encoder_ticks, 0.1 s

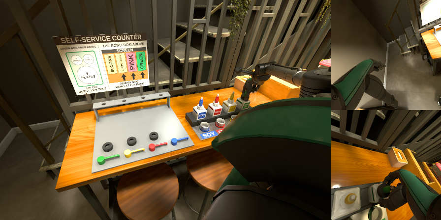R joints 78 97 -96 46 91 -43 21, 235 -875 115, -1 0 -100, 40 -91 0, 42, tips 14 17 124, 23 74 126, 6 76 126, -10 40 65, -21 39 59. L joints 22 118 24 99 117 -92 19, 323 375 538, 0 0 -100, -100 0 0, 96, tips 15 12 123, 21 -106 124, 4 -106 125, -13 -107 122, -28 -104 102. Torso joints 399. Base. Head -45 36. Camera 65 -62 524, 57 -57 -59, -71 -71 1
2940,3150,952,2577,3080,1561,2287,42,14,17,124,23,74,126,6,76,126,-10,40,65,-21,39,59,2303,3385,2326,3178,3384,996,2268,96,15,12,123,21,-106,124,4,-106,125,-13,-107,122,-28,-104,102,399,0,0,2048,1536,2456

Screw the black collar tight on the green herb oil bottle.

2979,3123,889,2467,3375,1563,1869,22,15,23,124,24,68,126,6,70,126,-10,40,66,-21,39,58,2302,3385,2326,3178,3384,996,2268,96,15,12,123,21,-106,124,4,-106,125,-13,-107,122,-28,-104,102,399,0,0,2048,1537,2457
